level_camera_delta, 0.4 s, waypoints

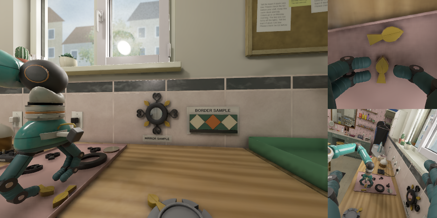R 239 -322 209, -99 7 16, 13 -32 94, 126, tips 0 -75 146, 12 74 147, -12 74 147. L -248 168 245, 1 100 1, -23 2 -97, 31, tips 0 24 130, 12 -24 130, -12 -24 131. Base. Head 6 0. Camera 1040, 0 0 100, 100 0 0

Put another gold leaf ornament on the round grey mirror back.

R500500499 L500509500499500500489t500496500i500508500m500508500 B500500500
